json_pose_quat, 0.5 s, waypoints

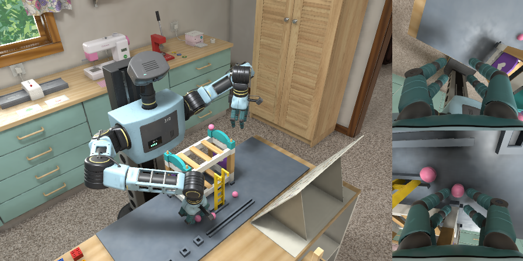R 479 -126 35, -24 17 -96, -3 -99 -17, 27, tips 19 -20 131, 19 23 131, -19 19 131, -19 -21 131. L 346 258 201, 0 0 -100, 49 -87 0, 38, tips 19 27 131, 19 -27 131, -19 -27 131, -19 27 131. Base. Camera 1069 -591 923, -63 53 -57, 66 75 -4
{"right": {"position": [0.479, -0.126, 0.035], "rotation": [0.086, -0.989, 0.004, 0.123], "gripper": 0.027, "thumb": [0.019, -0.020, 0.131], "index": [0.019, 0.023, 0.131], "middle": [-0.019, 0.019, 0.131], "ring": [-0.019, -0.021, 0.131]}, "left": {"position": [0.346, 0.258, 0.201], "rotation": [0.000, 0.967, 0.255, -0.001], "gripper": 0.038, "thumb": [0.019, 0.027, 0.131], "index": [0.019, -0.027, 0.131], "middle": [-0.019, -0.027, 0.131], "ring": [-0.019, 0.027, 0.131]}, "base": [0.000, 0.000, 0.000]}

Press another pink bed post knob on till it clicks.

{"right": {"gripper": 0.020, "thumb": [0.019, -0.018, 0.131], "index": [0.019, 0.021, 0.131], "middle": [-0.019, 0.008, 0.131], "ring": [-0.019, -0.011, 0.131]}, "left": {"thumb": [0.019, 0.028, 0.131], "index": [0.019, -0.027, 0.132]}}
